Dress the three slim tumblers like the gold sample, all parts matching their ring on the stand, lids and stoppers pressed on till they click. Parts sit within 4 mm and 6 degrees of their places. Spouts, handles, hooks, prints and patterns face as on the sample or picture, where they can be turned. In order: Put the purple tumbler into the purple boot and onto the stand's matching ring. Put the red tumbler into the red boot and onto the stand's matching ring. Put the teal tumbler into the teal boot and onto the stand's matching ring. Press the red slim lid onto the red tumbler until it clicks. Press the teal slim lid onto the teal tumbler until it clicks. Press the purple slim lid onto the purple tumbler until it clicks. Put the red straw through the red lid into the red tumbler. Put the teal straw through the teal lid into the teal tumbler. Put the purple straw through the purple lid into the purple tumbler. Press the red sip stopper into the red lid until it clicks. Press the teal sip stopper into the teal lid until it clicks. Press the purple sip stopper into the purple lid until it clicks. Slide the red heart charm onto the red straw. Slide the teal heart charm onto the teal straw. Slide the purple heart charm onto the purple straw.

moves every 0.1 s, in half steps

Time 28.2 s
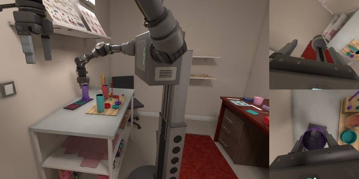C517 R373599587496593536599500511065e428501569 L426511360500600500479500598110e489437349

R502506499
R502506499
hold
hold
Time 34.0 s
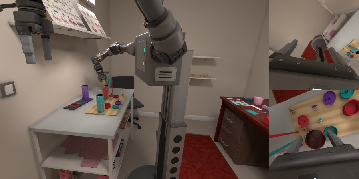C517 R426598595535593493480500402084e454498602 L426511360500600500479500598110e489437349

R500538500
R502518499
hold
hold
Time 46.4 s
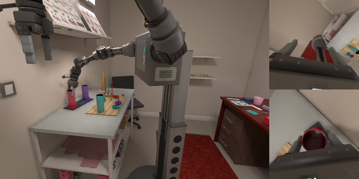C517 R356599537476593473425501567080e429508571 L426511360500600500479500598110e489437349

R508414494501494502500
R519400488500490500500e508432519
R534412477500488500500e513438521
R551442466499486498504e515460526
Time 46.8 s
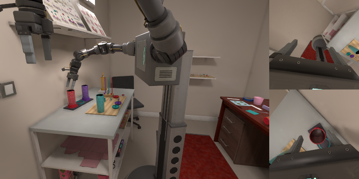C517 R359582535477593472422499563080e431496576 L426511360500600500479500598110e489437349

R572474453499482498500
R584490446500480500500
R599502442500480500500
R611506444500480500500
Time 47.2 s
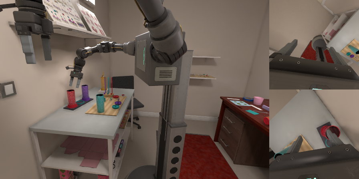C517 R375579525481593470415499552084e435494582 L426511360500600500479500598110e489437349

R621512453499478498500
R624516460499478498500e521506526
R627518472499476498500e523502530
R628518480499476498500
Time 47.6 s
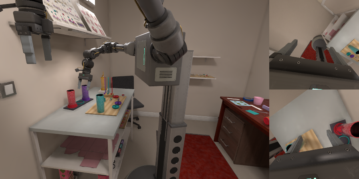C517 R398582517485593467408500539084e440496588 L426511360500600500479500598110e489438349

R623516489499478498500
R618518493500478500500
R600512496500482500500
R579510498499484498500
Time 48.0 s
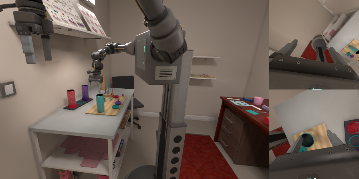C517 R421585515490593466403499526084e445498594 L426511360500600500479500598110e488437348

R556508499499490498500
R535506501500494500500
R520504501500496500500
hold
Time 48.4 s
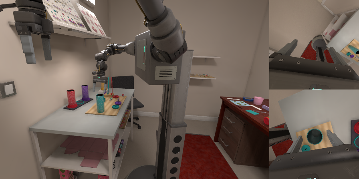C517 R429586515492593465402500521084e447500596 L426511360500600500479500598110e488437348

hold
hold
hold
R502518499
R502540499
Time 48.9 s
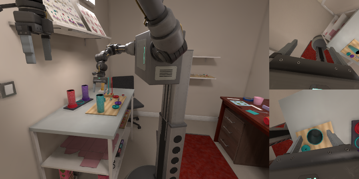C517 R429588515493593465402500520084e447500596 L426511360500600500479500598110e488437348

R504562500
R504570500
R504560500
R504538500
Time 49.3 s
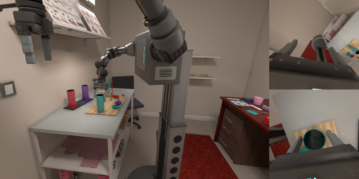C517 R429600515493593465402500520084e446507594 L426511360500600500479500598110e489437348

R503516501
hold
R502500499
R502500499500500500460
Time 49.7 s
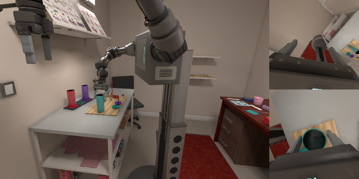C517 R429601515493593465402500520084e446509594 L426511360500600500479500598110e489437348

R502500499500500500460
R503500501500500500460
R503500501500500500460
R503500501500500500490
R503500501500500500490
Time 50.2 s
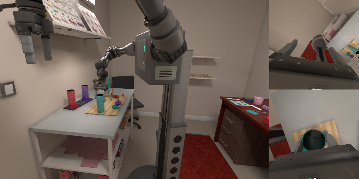C517 R429601515493593465402500520065e446509594 L426511360500600500479500598110e488437348

R503500501500500500490
hold
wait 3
R501478502
R500456506500502500500
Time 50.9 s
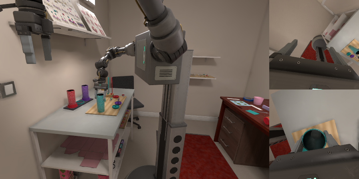C517 R429599515493593465402500520065e446508594 L426511360500600500479500598110e489437348

R496448521500504500500
R493460540500508500500e530472531
R487474564500510500500e545474540
R482484583500512500500
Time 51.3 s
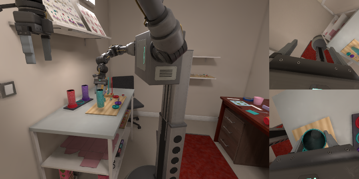C517 R427592524491593466403500525065e452503600 L426511360500600500479500598110e489437348

R475490603500516500500
R472492615501518502500
R472490622501520502500
R471490624501520502500
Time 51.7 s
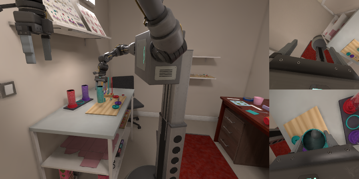C517 R421590546487593467407500537065e467501610 L426511360500600500479500598110e488437348

R472492617500520500500
R475496608500518500500
R481500590500514500500
R483502570501510502500
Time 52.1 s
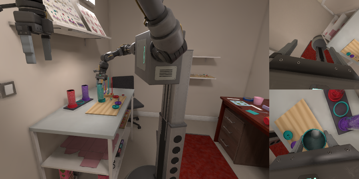C517 R416590566484593468412501547065e478501615 L426511360500600500479500598110e489437348

R489504546501508502500
R496504528
R500502511
R502500504
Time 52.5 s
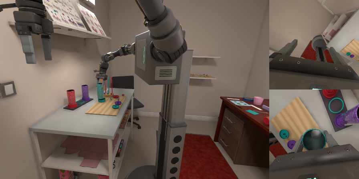C517 R415591571482593468413500549065e480501616 L426511360500600500479500598110e488437348

hold
hold
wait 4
R509500505
R513502512
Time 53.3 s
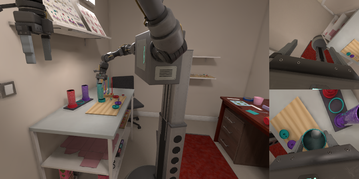C517 R415591571482593469413500549065e480501616 L426511360500600500479500598110e488437348

R515506515
R512508513
R507510508
R503512503
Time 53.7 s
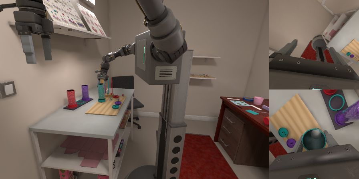C517 R417593574482593468413500549065e482501617 L426511360500600500479500598110e488437348

R502514499
R504516498
R504518500
R503522501
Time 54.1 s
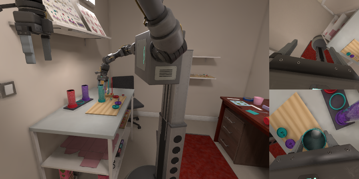C517 R417595574482593469413500549065e481501617 L426511360500600500479500598110e488437348

R503532501
R502542499
R500542500
R500538500
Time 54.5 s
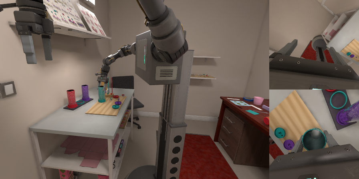C517 R417600574481593469413499549065e479503616 L426511360500600500479500598110e488437348

R502528499
R504526500
hold
R503526501
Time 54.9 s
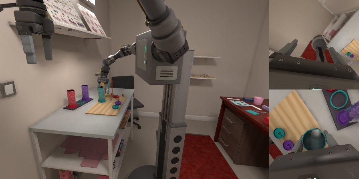C517 R417600573481593469413499550065e478503616 L427511359500600500479500598110e488437348

hold
hold
hold
R503504501
R502478499
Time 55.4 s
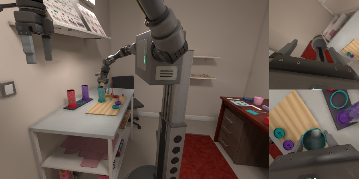C517 R417600573481593469413499549065e479503616 L426511360500600500479500598110e489437348

R494448492
R486424482500502500500
R477444466
R465476452500502500500e449492482
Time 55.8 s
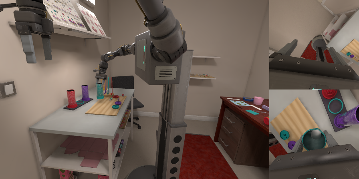C517 R413590569482593469414500550065e479501616 L426511360500600500479500598110e488437349

R441500446500504500500e424494468
R420504448e413494458
R404508455500506500500e405500448
R393506462500506500500e401504439
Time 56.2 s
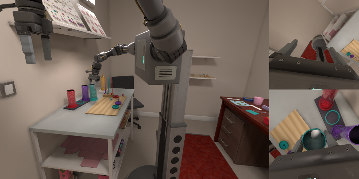C517 R397591559482593469415501553065e463500608 L426511360500600500479500598110e489437348

R390504474501506502500e406504435
R387502484501506502500e410506429
R387504492501506502500e412508423
R393506496501506502500
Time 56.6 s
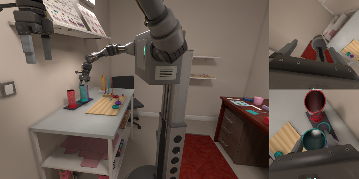C517 R374592556480593470417501556065e446501595 L426511360500600500479500598110e489437348

R409508500501506502500
R434508501
R460508501
R477506503501502502500
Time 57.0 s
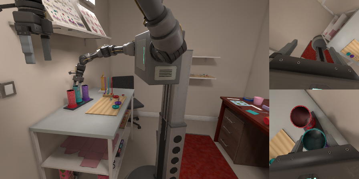C517 R361594556479593471419500558065e435504582 L426511360500600500479500598110e489437348

hold
R501500502
hold
hold
hold
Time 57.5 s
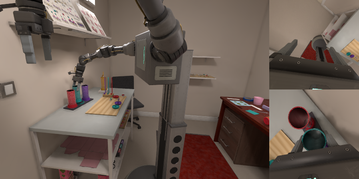C517 R361595556479593471419500559065e435505581 L426511360500600500479500598110e489437348

hold
hold
R503498501
hold
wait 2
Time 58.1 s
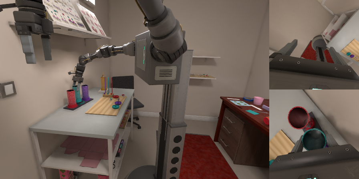C517 R361595556479593471419500559065e434505581 L426511360500600500479500598110e489437348

R511500506
R521502513
R523504519
R519506516
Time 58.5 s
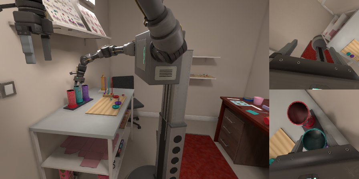C517 R363596559479593471419500558065e436505584 L426511360500600500479500598110e489437348

R513510510
R506514504
R502512499
R501510497
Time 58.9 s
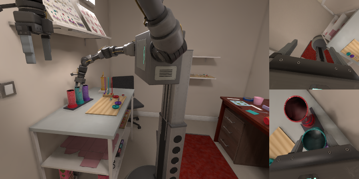C517 R364599559479593471419500558065e437507584 L426511360500600500479500598110e489437348

R502508499
R504506500
hold
hold
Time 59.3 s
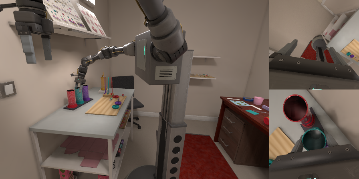C517 R364599559478593471419499559065e437507584 L426511360500600500479500598110e489437348

R503502501
hold
hold
R503504501502500499515
hold
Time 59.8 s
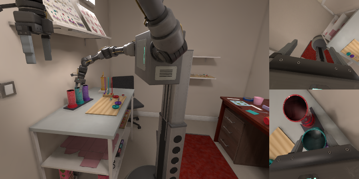C517 R364599559478593471419500559065e437507584 L426511360500600500479500598110e489437348

hold
hold
hold
hold
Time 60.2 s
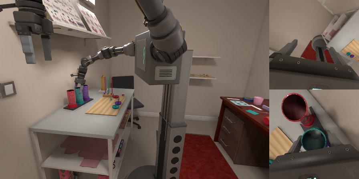C517 R364600560479593471419500559080e437508584 L426511360500600500479500598110e489437348

hold
hold
hold
hold
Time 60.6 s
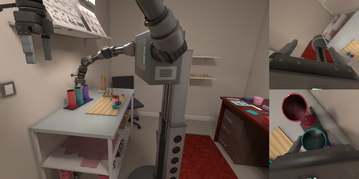C517 R364600560479593471419500559080e437508584 L426511360500600500479500598110e489437348

R502472499500494500500
R504442498500488500500
R508404499502478499500
R520388496505468496500e495424498
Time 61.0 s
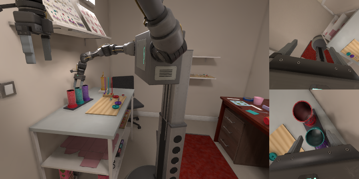C517 R365588560482594470413499550080e437502585 L426511360500600500479500598110e488437348

R537394491507454495500e498422494
R557420485509444496505e505432502
R579456483509440496500
R599482479509440496500
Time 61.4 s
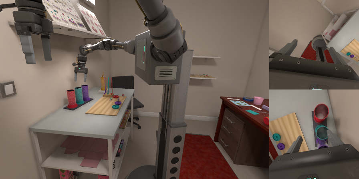C517 R376574557495596472401499516085e439488587 L426511360500600500479500598110e488437348

R618502477509444496500
R631512477508446499500
R635522481507450501500e547502546
R635532488507452501500
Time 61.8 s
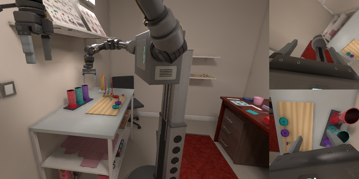C517 R401577553504597478402499480085e448487596 L426511360500600500479500598110e488437348

R633540502507450501500e549526545
R628544521507446501500
R616544545508444503500
R609546566508440503500
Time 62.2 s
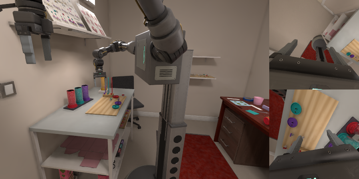C517 R424585558508599486416499446085e459492605 L426511360500600500479500598110e488437348

R595544584509440505500
R581542598507440506500
R567542611507440506500
R557544617506440508500
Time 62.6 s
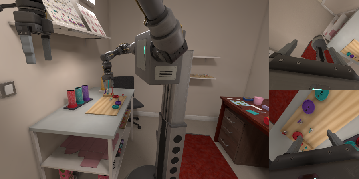C517 R439594578508599494444500417085e475498614 L426511360500600500479500598110e488437348

R549550618506440508500
R544558614504442509500
R537570600504444509500
R530576583504450509500
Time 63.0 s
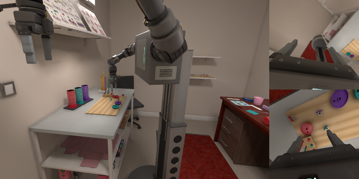C517 R447606599504600499479500402085e491502619 L426511360500600500479500598110e488437348

R521574561503458507500
R514564540500468506500
R506548521500478504500
R504534509500488504500
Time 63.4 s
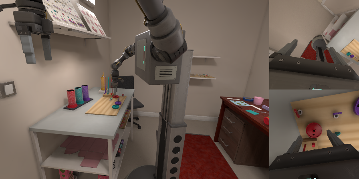C517 R449618606501600500499500400085e490503619 L426511360500600500479500598110e488437348

R503518501
R502506499501498502500
hold
hold
hold
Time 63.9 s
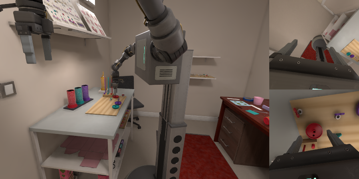C517 R450619606500600500501500400085e489503619 L426511360500600500479500598110e488437348

R503520501
R502540499
R504548498
R501536497
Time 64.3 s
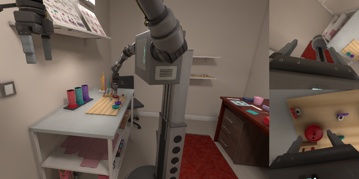C517 R450625606500600500501500400085e484504617 L426511360500600500479500598110e488437348

R502520499
hold
hold
R504498500500500500460
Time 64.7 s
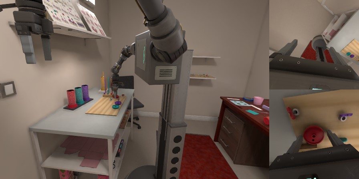C517 R450628606500600500501500400085e481505617 L426511360500600500479500598110e488437348

R503500501500500500460
R500500500500500500460
R500500500500500500460
R502500499500500500490
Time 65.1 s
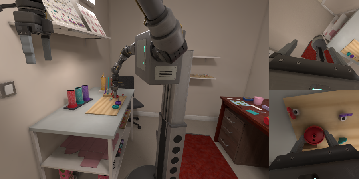C517 R450628606500600500501500400067e481505617 L426511360500600500479500598110e488437348

R503500501500500500490
R504500500500500500490
hold
hold
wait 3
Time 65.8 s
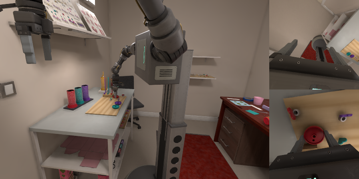C517 R450628606500600500500500400067e482505617 L426511360500600500479500598110e488437348

R499474498500502500500
R498446496500506500500
R496418484500512500500
R493406468500518500500e547484513
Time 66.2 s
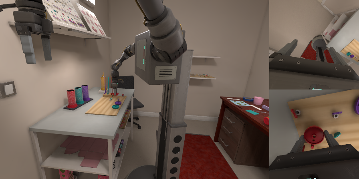C517 R449616604500600500495500400067e489503619 L426511360500600500479500598110e488437348

R487414447500524500500e518486506
R481438428500528500500e484494498
R475458407499532498500e452500487
R468468390499536498500e426504478
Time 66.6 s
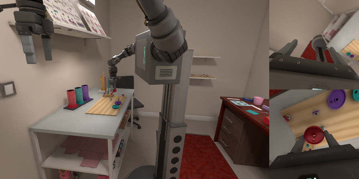C517 R445604589500600500475500403067e489502619 L426511360500600500479500598110e488437348

R464472381500536500500e408506471 Le497504503
R463476377500538500500
R460476376500538500500
R449476380500540500500
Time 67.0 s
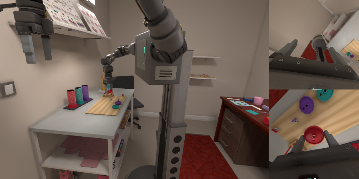C517 R437599565500600500452500412067e470503612 L426511360500600500479500598110e488437348

R437472388500542500500
R427472396500544500500e391490424
R413470408500546500500e400484420
R403470421500546500500e410482418
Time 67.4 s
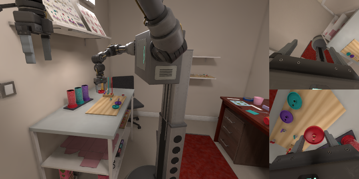C517 R422594546500600500428500430067e449501597 L426511360500600500479500598110e488437348

R393470438498546501500e423484423
R385470452498546501500e434470423 Le497500503
R377470468501546502500e439468425
R373472481501544502500e446474421
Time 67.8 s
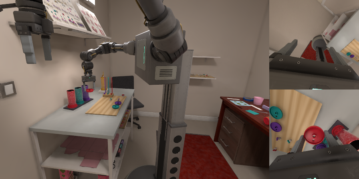C517 R398588537501600500410500455067e435496582 L426511360500600500479500598110e488437348

R370472488501542502500e449482417
R370476493501540502500e449490408
R373478496501540502500e450498395
R384486498501536502500e454504387
